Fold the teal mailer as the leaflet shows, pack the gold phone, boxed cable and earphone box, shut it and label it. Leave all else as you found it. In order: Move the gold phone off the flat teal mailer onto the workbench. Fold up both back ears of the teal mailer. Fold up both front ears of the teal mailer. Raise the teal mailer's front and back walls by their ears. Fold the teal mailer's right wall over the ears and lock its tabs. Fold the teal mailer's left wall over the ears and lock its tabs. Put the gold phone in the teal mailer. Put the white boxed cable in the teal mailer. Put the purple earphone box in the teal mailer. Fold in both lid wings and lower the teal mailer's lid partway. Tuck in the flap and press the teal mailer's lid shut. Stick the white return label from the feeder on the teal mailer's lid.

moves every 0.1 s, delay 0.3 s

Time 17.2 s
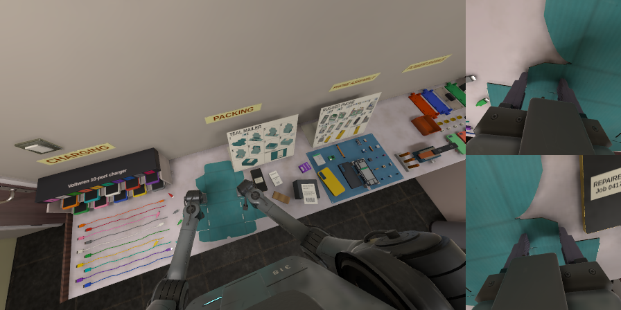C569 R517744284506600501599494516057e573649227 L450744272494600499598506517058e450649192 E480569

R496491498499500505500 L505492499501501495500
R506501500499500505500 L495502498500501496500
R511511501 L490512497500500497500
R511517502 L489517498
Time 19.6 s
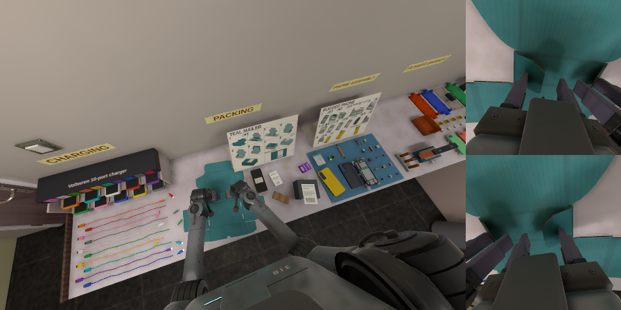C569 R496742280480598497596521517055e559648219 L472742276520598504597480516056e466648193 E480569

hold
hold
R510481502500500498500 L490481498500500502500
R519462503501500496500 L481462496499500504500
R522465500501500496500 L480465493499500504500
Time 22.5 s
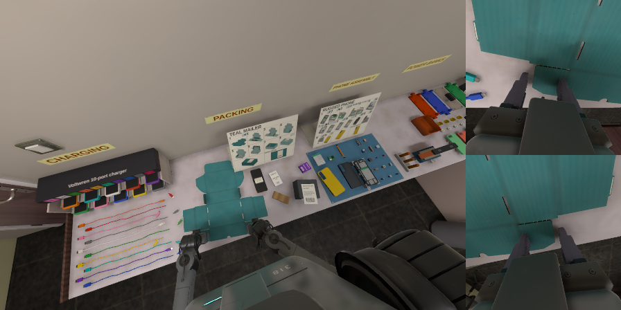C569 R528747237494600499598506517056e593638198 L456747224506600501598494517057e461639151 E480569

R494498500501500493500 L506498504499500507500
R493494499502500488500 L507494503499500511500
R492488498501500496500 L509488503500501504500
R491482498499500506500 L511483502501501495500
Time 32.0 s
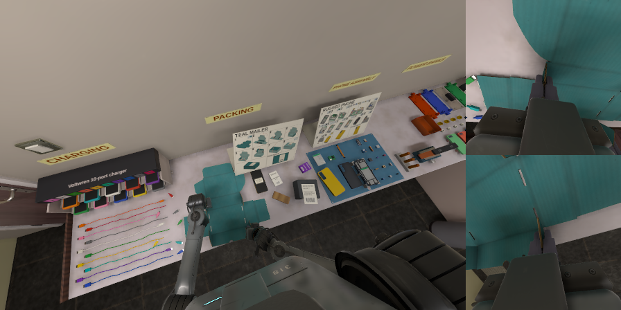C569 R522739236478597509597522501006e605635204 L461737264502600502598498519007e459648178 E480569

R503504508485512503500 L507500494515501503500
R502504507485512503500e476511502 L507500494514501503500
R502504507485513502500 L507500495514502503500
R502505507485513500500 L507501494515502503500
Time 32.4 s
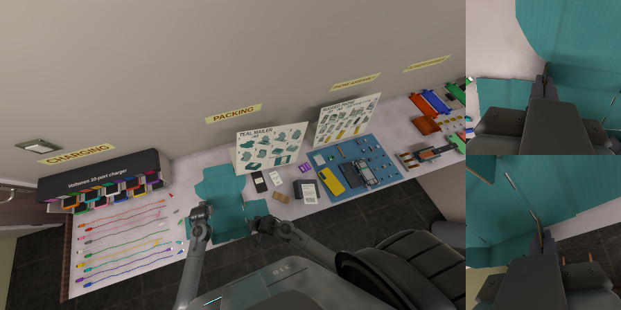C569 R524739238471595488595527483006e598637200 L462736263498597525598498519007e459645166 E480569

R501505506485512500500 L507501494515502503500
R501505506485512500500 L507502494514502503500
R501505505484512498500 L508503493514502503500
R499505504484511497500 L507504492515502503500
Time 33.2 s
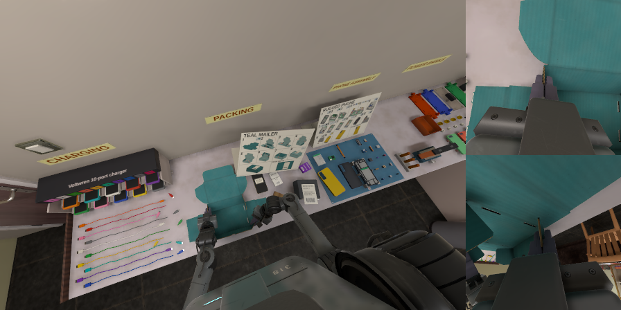C569 R527740242460580455583510445006e580647216 L464735259488575565598500518007e459640152 E480569

L507515493510502501500
L506518495507502500500
L505518497503502500500
hold
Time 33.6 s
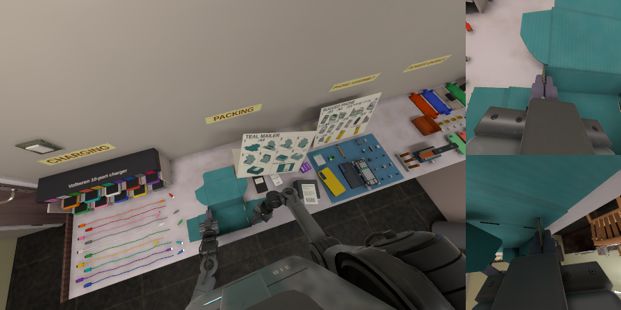C569 R527740243458576449579503439006e579648221 L465734257485559580598501518007e460639151 E480569

hold
hold
hold
hold
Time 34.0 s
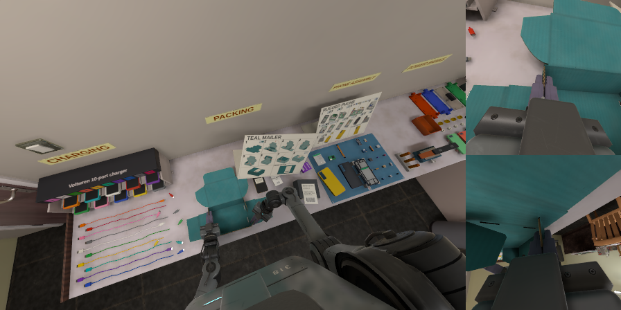C569 R527740243458576449579503439006e579648221 L465735256484552584598501518007e460640152 E480569

hold
hold
hold
hold
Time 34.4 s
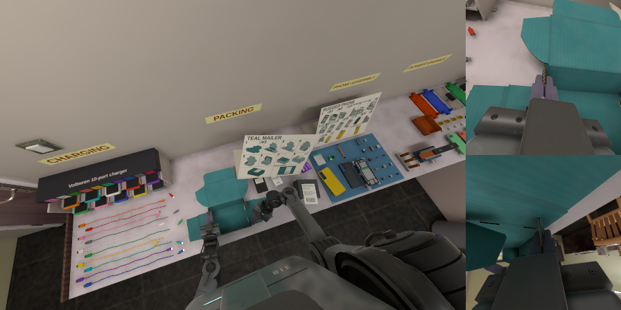C569 R527740243458576450579503439006e579648221 L465735256484552584598500518007e460640152 E480569

hold
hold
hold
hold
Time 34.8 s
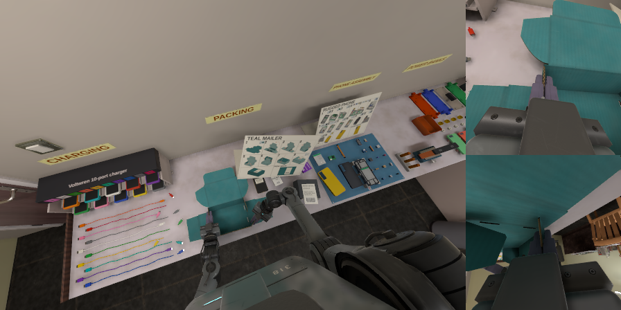C569 R527740243458576450579503439006e579648221 L465735256484552584598500518007e460640152 E480569

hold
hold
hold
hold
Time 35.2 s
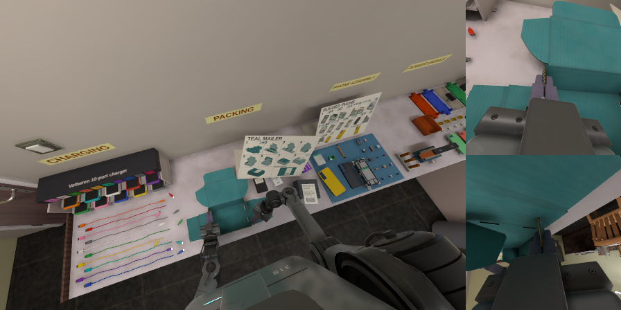C569 R527740243458576450579503439006e579648221 L465735256484552584598500518007e460640152 E480569

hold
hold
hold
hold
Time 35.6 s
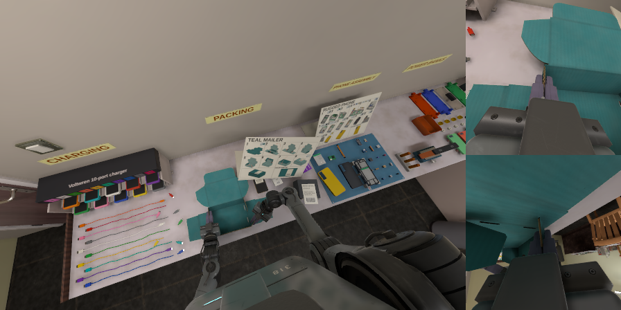C569 R527740243458576450579503439006e579648221 L465735256485552584598500518007e460640152 E480569

L504516499
hold
hold
hold
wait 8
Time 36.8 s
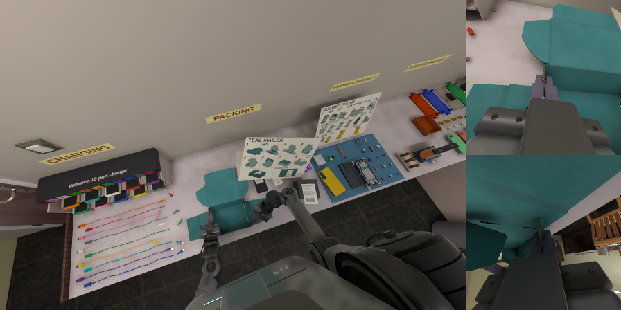C569 R527740243459576450579503439006e579648221 L465735256485552584598500518007e460640152 E480569

hold
hold
hold
hold
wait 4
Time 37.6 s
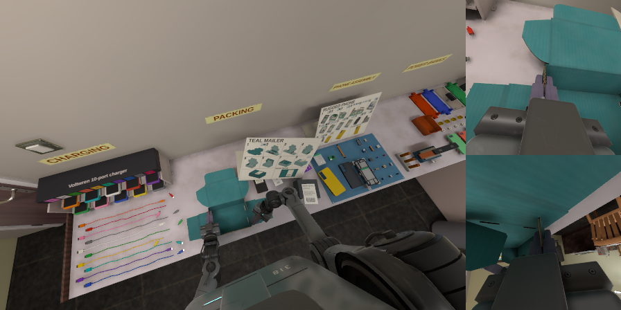C569 R527740243459576449579502439006e579648221 L465735256485552584598500518007e460640152 E480569

hold
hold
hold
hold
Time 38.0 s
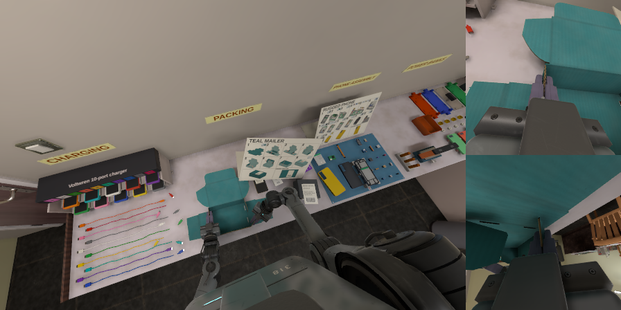C569 R527740243459576449579502439006e579648220 L466736256485553584598499518007e460640152 E480569

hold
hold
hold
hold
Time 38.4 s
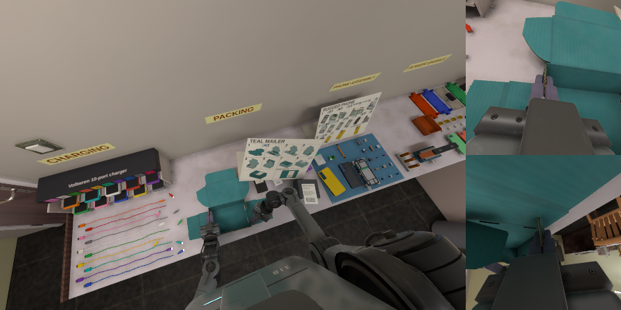C569 R527740243458576449579502439006e578648220 L466736256485553583598499518007e460640152 E480569

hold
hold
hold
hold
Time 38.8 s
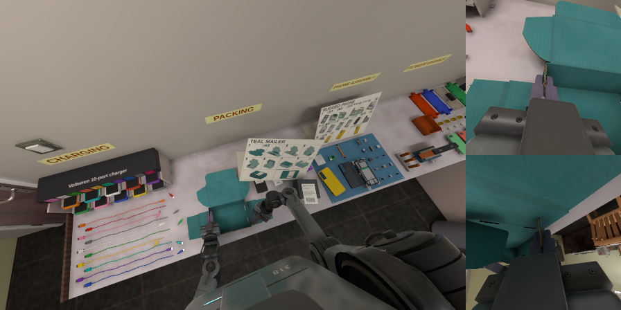C569 R527740243458576449579502439006e578648220 L466736256485553583598499518007e460640152 E480569

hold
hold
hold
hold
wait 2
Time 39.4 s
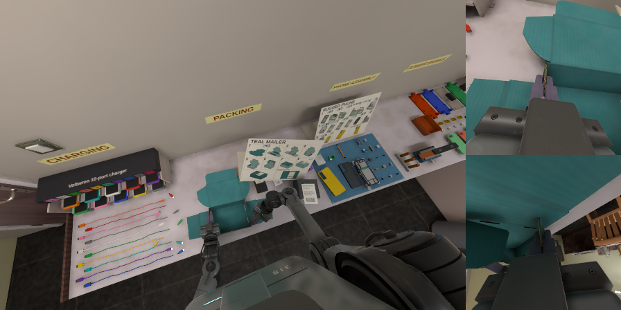C569 R527740243459576449579502439006e578648220 L466736256486553583598499517007e460640152 E480569

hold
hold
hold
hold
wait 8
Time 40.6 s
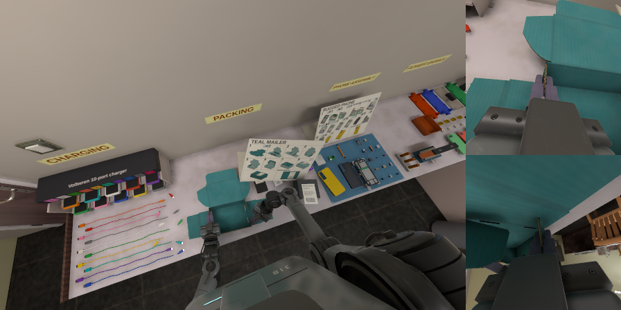C569 R527740243458576449579502439006e578648220 L466737256486553583599500517007e460640153 E480569

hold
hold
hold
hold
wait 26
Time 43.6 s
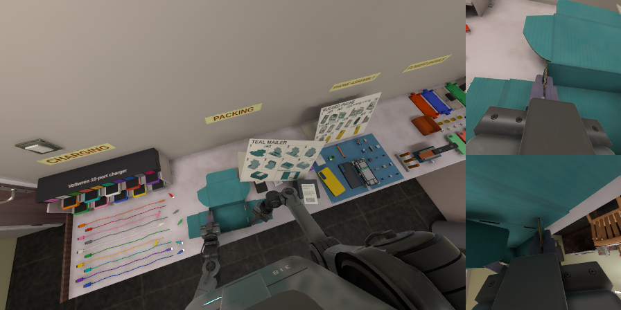C569 R527740243458576450579502439006e578648220 L466737256486553583599500517007e460640153 E480569

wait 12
R499502499503499501500 L498500499498500500500
R499502498507497501500 L496492501498499500500
R499501498508496501500 L496491502498499500500
R498501498508496500500 L496495504497499500500
R498501498508496500500 L497498505494499499500
R499501498507496500500 L498499506492499498500
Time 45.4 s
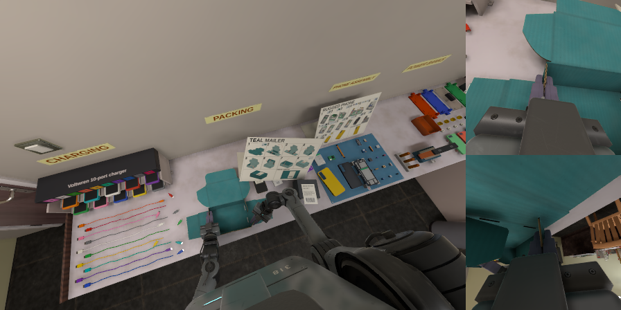C569 R527740242459578453581508442006e580647216 L466735256486557581598500517007e459639150 E480569

R499501498507496500500 L498499506490500497500
R499501498507495500500 L498499507490500497500
R499501498507495500500 L498500506490499498500
R499501497507495499500 L498500506490499498500
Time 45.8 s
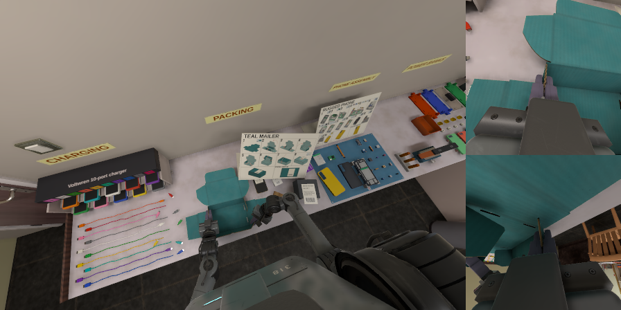C569 R527740242461583460585515449006e583645210 L465734258487567573598500518007e459639151 E480569

R499501497506494498500 L498501506490500497500
R499501498506494498500 L498501506490500497500
R499501498506494499500 L498501506490499498500
R500501497506494499500 L499501506489499498500
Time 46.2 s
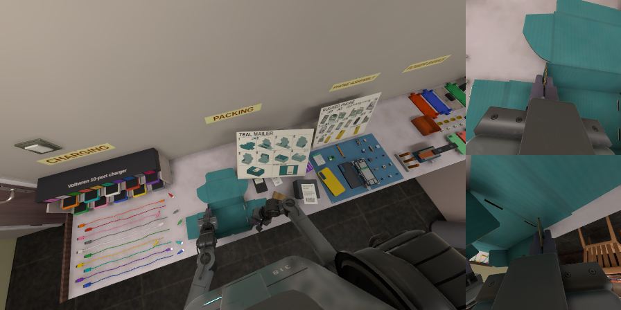C569 R526739241464588468588521458006e587643205 L464734260490580560598500518007e459641154 E480569

R500501497506494498500 L499501507489499497500
R500501497506494498500 L498502507490500497500
R500501497506494498500 L498502506490499498500
R500501497505494498500 L498502506489499498500
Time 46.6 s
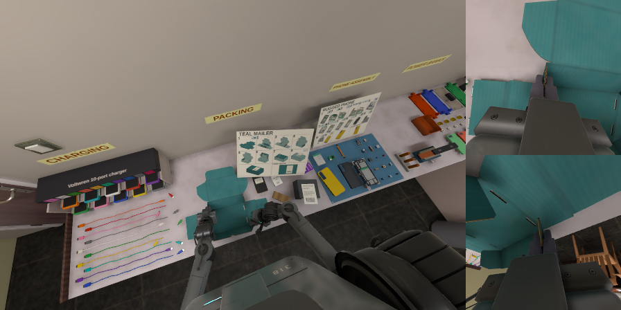C569 R526739241468591474592523469006e591641203 L464734262493590544598499518007e460643160 E480569

R500501497505494497500 L499503506489499497500
R500502497505493496500 L498503506489499497500
R500502497505493496500 L498503506489499498500
R500502497505494496500 L498504506489500498500
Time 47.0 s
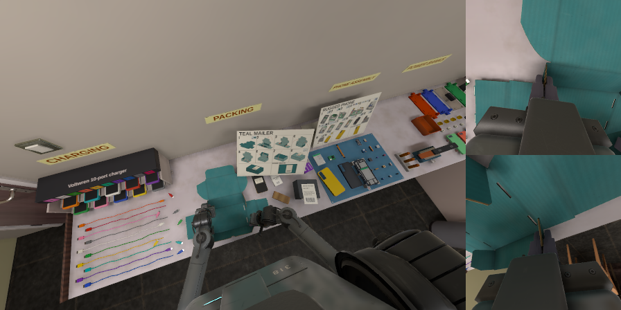C569 R526739240472594482595524479006e596639203 L463735264497596527598498518007e461646169 E480569

R500502497505494496500 L498504506489500498500
R500502496505494496500 L498504505489499498500
R500502496505494496500 L498504505489499498500
R501502496505493496500 L498504504489499498500
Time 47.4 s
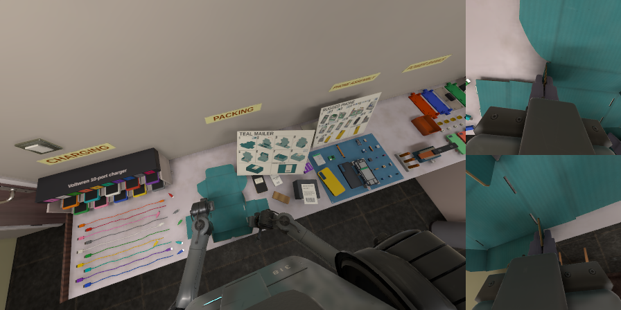C569 R525739240479597489597520490006e601638206 L463736266501600509598498518007e461648180 E480569

R501503497505493496500 L498505504489499498500
R501502497505494496500 L498505504488500498500
R501502497505494496500 L498505505488500498500
R501502497505494496500 L499504504489499498500
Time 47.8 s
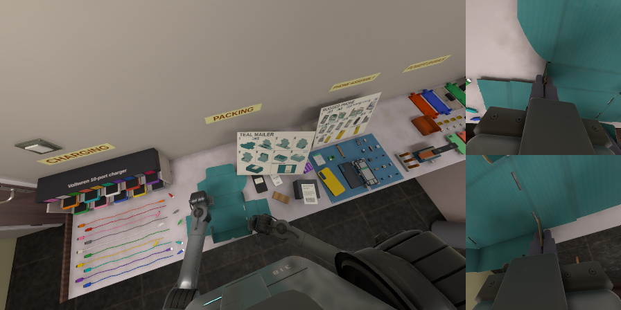C569 R524738239484599497599516501006e605638211 L463738268505600491598497519007e461649191 E480569

R502502497502496497500 L499502503493499499500
hold
R502503498499499499500
hold
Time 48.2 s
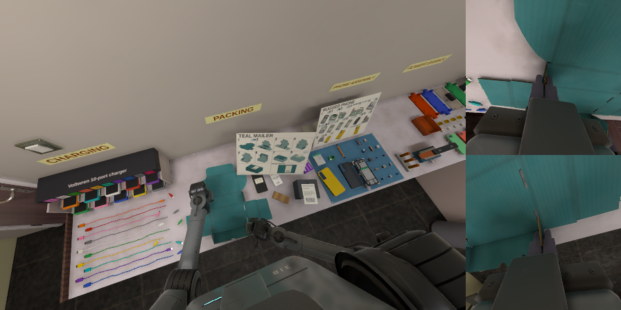C569 R524738239489599504599511510006e606638217 L462740269508596475598497520007e460648202 E480569

hold
hold
hold
hold
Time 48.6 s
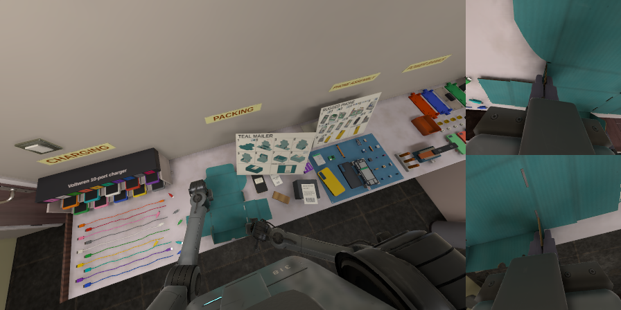C569 R524738239489599504599511511006e606638217 L462740269508596474598497520007e460648203 E480569

hold
hold
hold
R502503498499500499510
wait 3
R500501500
hold
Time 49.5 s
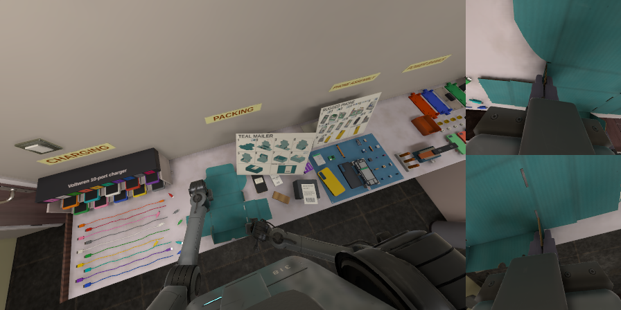C569 R524739238490599504599510511016e606638217 L462740270508596474598497520007e460648203 E480569

R500500500500500500513
hold
hold
hold
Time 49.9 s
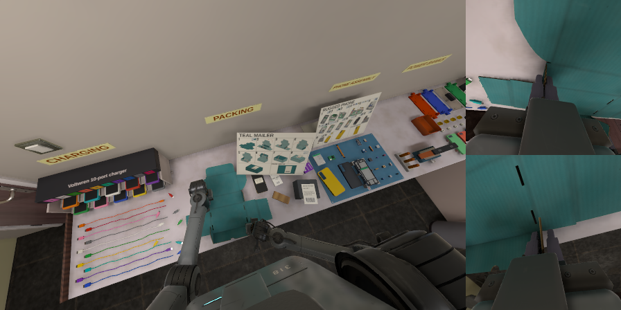C569 R524739238490599503599510511029e606638216 L462740270508596474598497520007e460648203 E480569

R500493500
R502476499
R505466499500499500540
R506471502501499500540
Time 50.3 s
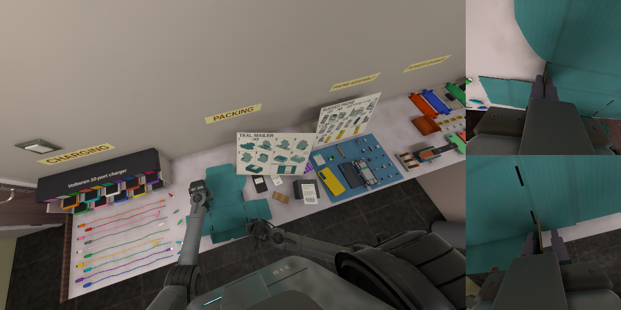C569 R524738238490599503599510511029e606638216 L462740269508596474598497520007e460648203 E480569

R509481509502500499540
R517490520504500499540
R525496530505499499540e518489510
R530499537507498499540
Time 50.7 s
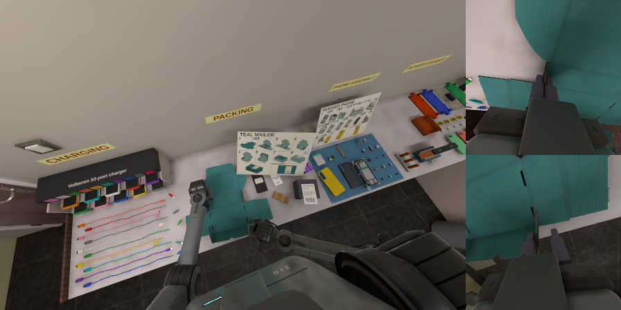C569 R527725239490599505599509512030e613634217 L462740269508596474598497520007e460648203 E480569

R533500542508498499537
R535500543508498499500
R535500543508499500500
R535500543508499499500
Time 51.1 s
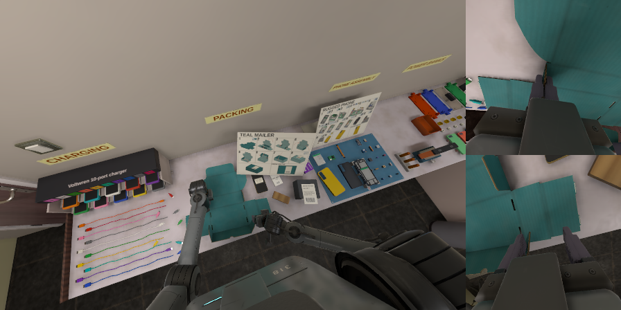C569 R540724255491599514599507515085e622629222 L462740269508596474598497520007e460648203 E480569

R534502543508498499500
R532507543507498499500e510489517
R529512544506499499500e504495517
R525518545506499499500e497503514
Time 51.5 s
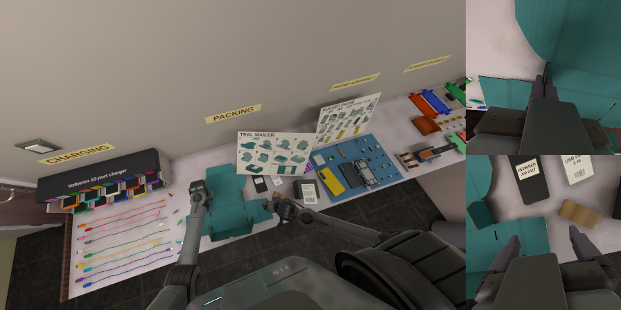C569 R556725274492596526598503518094e629622228 L462740269508596474598497520007e460648203 E480569

R520523541505499500500e492509513
R515522537504499500500
R510518533
R503513527501500500500
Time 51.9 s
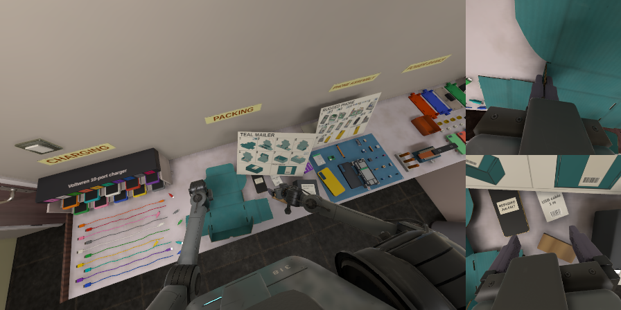C569 R567733293492594534598501520094e628623234 L462740269508596474598497520007e460648203 E480569

R498508521
R496504517
R496502517500499499500
R496501516
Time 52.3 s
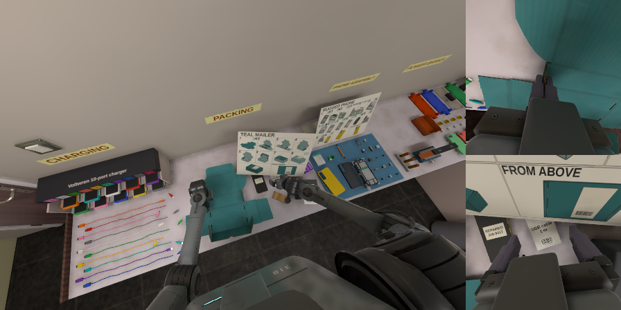C569 R569739305492593536598500520094e623628239 L462740269508596474598497520007e460648203 E480569

R496500515500499500500
R496500515
R496499516501499500500
R495499515
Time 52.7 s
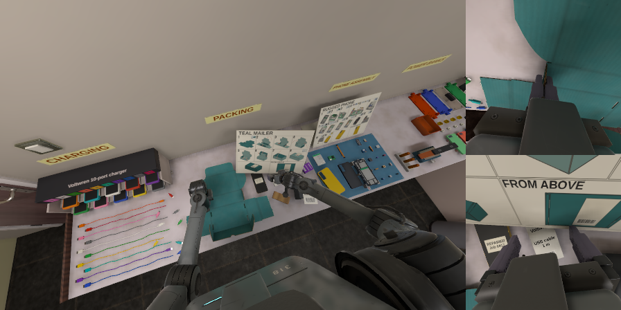C569 R567739312492593536598500521093e620630243 L462740270508596474598497521007e460648203 E480569

R496500515500499500500
R496500515500498500500
R496500516
R497500516500499500500
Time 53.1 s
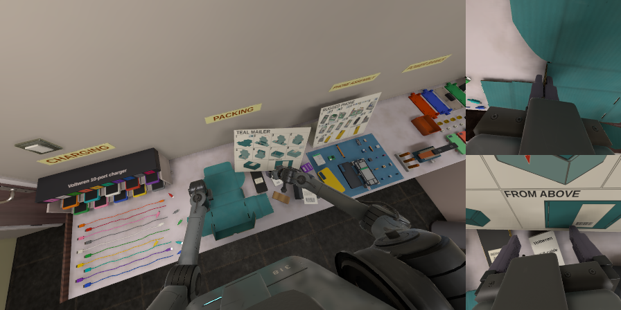C569 R566739319492593536597500522093e616632246 L462740270509596475597497522007e460648203 E480569

R497500516500499500500
R497500516
R498500517500498500500
R498500517
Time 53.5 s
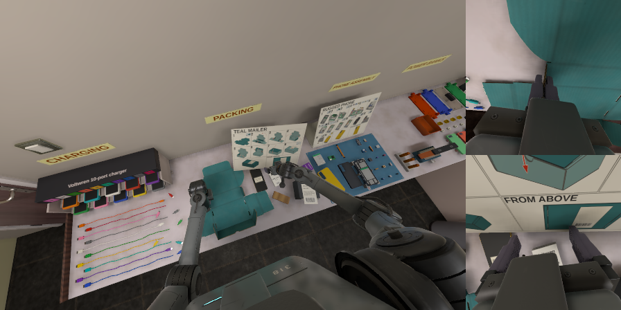C569 R564739325491593536597500524093e613633250 L463740270509596475597496523008e461647203 E480569

R499501517501499500500
R498501517
R499501514
R499500509500499500500
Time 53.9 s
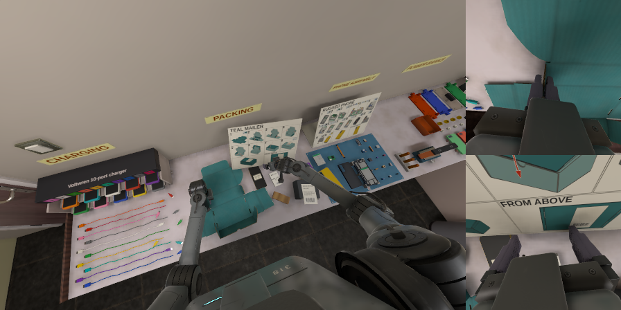C569 R562739332490593536596500526093e609634254 L463740270510597476597496523009e461647203 E480569

hold
hold
hold
hold
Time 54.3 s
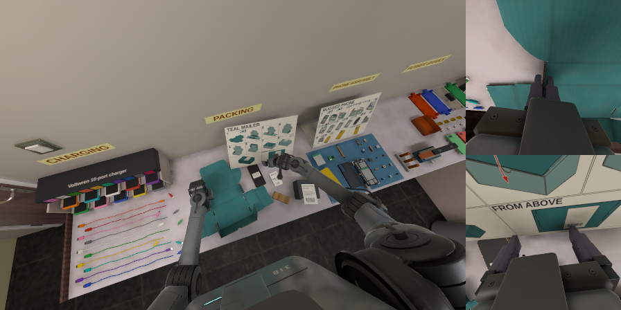C569 R561739335490593536596500527093e607634256 L463740270509596475597497523010e461648203 E480569

hold
hold
hold
hold
hold
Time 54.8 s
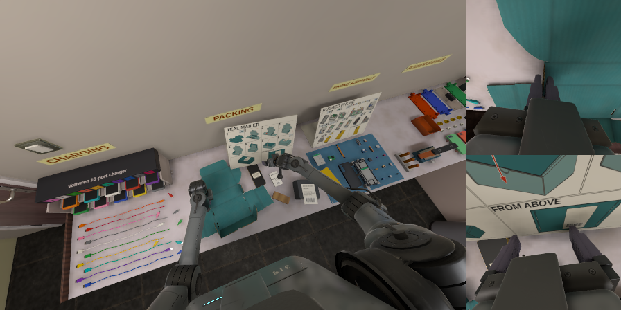C569 R561739336490593536596500527093e607634256 L462740270509596475597497523010e461648203 E480569

hold
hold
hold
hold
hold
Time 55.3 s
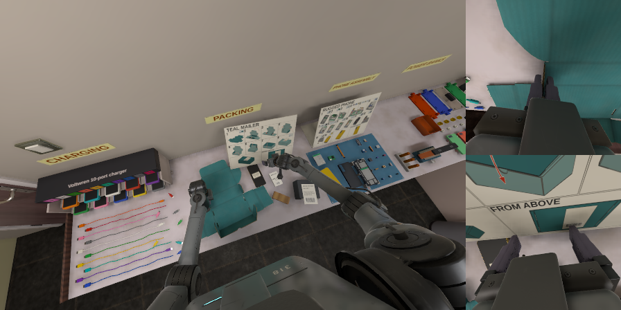C569 R561739336490593536596500527093e607634256 L462740270509596475597497523010e460648203 E480569

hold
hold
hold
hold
